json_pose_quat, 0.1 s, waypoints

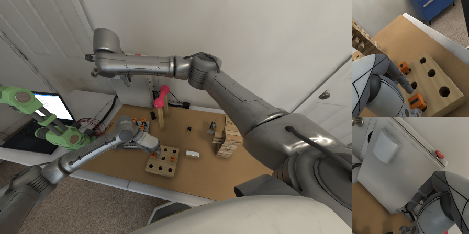R 734 43 364, 0 0 -100, 96 -29 0, 17, tips 15 27 134, 17 74 135, 7 47 80, -11 44 71. L 442 8 76, -1 0 -100, 51 86 0, 17, tips 15 -27 134, 16 -75 135, 7 -47 80, -11 -44 71. Base. Head -18 48. Camera 132 -23 701, 63 -21 -75, -31 -95 0
{"right": {"position": [0.734, 0.043, 0.364], "rotation": [0.001, 0.802, 0.597, -0.002], "gripper": 0.017, "thumb": [0.015, 0.027, 0.134], "index": [0.017, 0.074, 0.135], "middle": [0.007, 0.047, 0.080], "ring": [-0.011, 0.044, 0.071]}, "left": {"position": [0.442, 0.008, 0.076], "rotation": [0.002, -0.264, -0.965, 0.002], "gripper": 0.017, "thumb": [0.015, -0.027, 0.134], "index": [0.016, -0.075, 0.135], "middle": [0.007, -0.047, 0.080], "ring": [-0.011, -0.044, 0.071]}, "base": [0.000, 0.000, 0.000], "head": [-0.314, 0.836]}

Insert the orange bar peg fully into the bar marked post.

{"right": {"position": [0.733, 0.043, 0.364], "index": [0.017, 0.073, 0.135], "middle": [0.007, 0.046, 0.079], "ring": [-0.011, 0.043, 0.071]}, "left": {"position": [0.442, 0.007, 0.065], "rotation": [0.001, -0.259, -0.966, 0.001], "gripper": 0.018, "thumb": [0.015, -0.028, 0.134], "middle": [0.007, -0.047, 0.078]}, "base": [0.000, 0.000, 0.001], "head": [-0.309, 0.833]}
